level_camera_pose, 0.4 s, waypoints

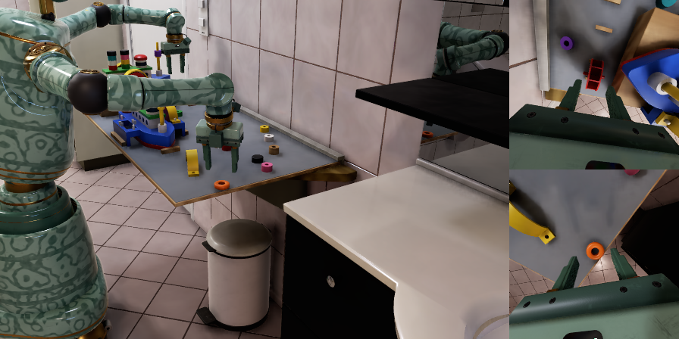R -78 497 1145, 2 99 13, 98 0 -20, 59. L -326 444 2031, 0 100 1, -85 0 -53, 46. Base. Camera 1331, 1 40 91, 100 -2 0
R481624536502599513598500480059 L419611758500600501415500447046 B500500500

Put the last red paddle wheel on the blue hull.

R481635536503599513598500480059 L418622758
